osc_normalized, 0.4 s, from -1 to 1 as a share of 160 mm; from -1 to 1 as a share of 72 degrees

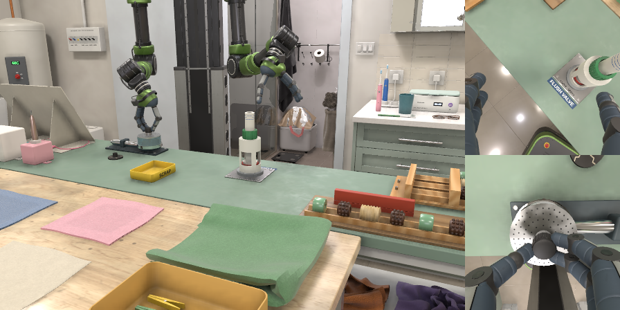R 380 -93 100, 0 0 -100, -20 -98 0, 16, tips 0 -17 145, 12 18 146, -12 14 146. L 487 434 239, 44 23 -87, 47 -88 0, 126, tips 0 75 145, 12 -74 147, -12 -74 147. Base. Camera 1931 543 465, -94 -18 -28, -18 98 -2

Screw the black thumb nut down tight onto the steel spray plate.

[0.002, 0.001, 0.000, 0.004, -0.002, -0.066, 0.99, 0.000, 0.000, 0.000, 0.000, 0.000, 0.000, 0.000, 0.000, 0.000, 0.000, 0.000, 0.000, 0.000, 0.000, 0.000, -1.00, 0.000, 0.000, 0.000, 0.000, 0.000, 0.000, 0.000, 0.000, 0.000, 0.000, 0.000, 0.000]
